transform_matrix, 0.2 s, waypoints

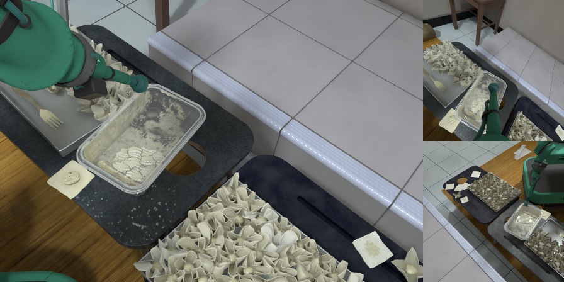R 336 503 458, 31 57 -76, 93 -2 37, 40. Camera 402 -22 985, 8 60 -80, 100 -6 6
matrix: -0.198 0.929 0.312 0.336 0.821 -0.017 0.571 0.503 0.536 0.369 -0.759 0.458; gripper: 0.040

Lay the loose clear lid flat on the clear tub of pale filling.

done
